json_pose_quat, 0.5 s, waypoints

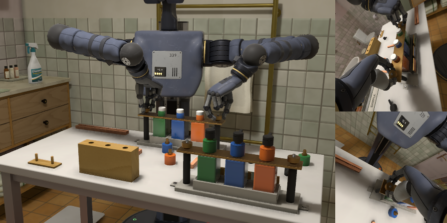R 395 -35 977, 1 0 -100, -93 37 -1, 19, tips 14 28 124, 24 62 125, 6 62 124, -10 41 57, -22 42 52. L 464 217 976, 0 0 -100, -30 95 0, 19, tips 15 -31 124, 24 -65 125, 6 -65 125, -10 -42 56, -22 -41 51. Base. Camera 1655 211 1277, -96 -13 -24, -13 99 0
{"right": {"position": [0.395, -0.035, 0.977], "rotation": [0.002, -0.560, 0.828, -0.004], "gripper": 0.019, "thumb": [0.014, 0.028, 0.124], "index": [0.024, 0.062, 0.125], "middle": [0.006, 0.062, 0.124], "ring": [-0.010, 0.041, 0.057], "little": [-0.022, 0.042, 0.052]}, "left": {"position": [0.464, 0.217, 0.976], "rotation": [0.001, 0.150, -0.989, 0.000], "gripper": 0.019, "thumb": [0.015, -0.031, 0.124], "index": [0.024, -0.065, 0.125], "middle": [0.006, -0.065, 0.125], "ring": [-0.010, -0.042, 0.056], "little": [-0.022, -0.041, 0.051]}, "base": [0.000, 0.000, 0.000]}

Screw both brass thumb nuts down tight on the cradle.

{"right": {"position": [0.394, -0.035, 0.977], "rotation": [0.004, -0.099, 0.995, -0.001], "gripper": 0.004, "thumb": [0.018, 0.056, 0.114], "index": [0.022, 0.049, 0.121], "middle": [0.006, 0.051, 0.119], "ring": [-0.010, 0.042, 0.056], "little": [-0.022, 0.042, 0.051]}, "left": {"position": [0.463, 0.217, 0.976], "rotation": [-0.001, -0.315, -0.949, -0.002], "gripper": 0.004, "thumb": [0.017, -0.055, 0.114], "index": [0.022, -0.052, 0.121], "middle": [0.006, -0.053, 0.119], "ring": [-0.011, -0.043, 0.056], "little": [-0.022, -0.042, 0.050]}, "base": [0.000, 0.000, 0.001]}
